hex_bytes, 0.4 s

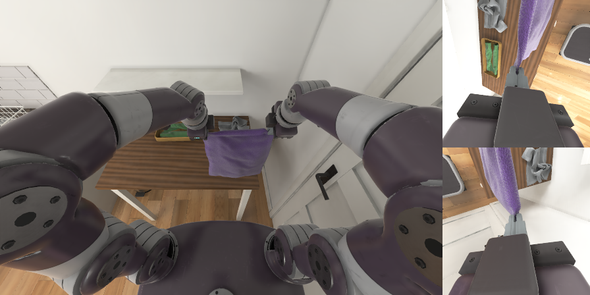R 173 395 380, -1 89 45, -1 -45 89, 3. L -61 408 383, 6 90 43, 0 44 -90, 5. Base. Head 0 52. Camera 844, 0 79 61, 100 0 0

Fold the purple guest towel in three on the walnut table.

800800800800800800FBC7F87FD80A800800800F9B800800800800800
